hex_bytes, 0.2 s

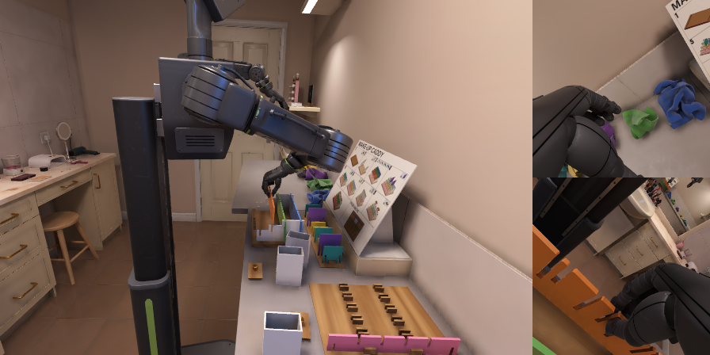R 32 359 925, -7 98 17, -100 -6 -3, 0, tips 13 33 105, 21 44 105, 5 45 106, -8 36 47, -18 35 43. L 53 81 1223, 0 100 0, -97 0 -23, 81, tips 13 10 103, 18 -89 104, 3 -89 105, -11 -90 102, -24 -88 86. Base. Camera 497, 1 30 95, 100 -4 0

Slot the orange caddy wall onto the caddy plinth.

80380481480F7FE80FFFF800800800800800800800800800800800800800800800800800800800800800000800800800800800800800800800800800800800800800800800800
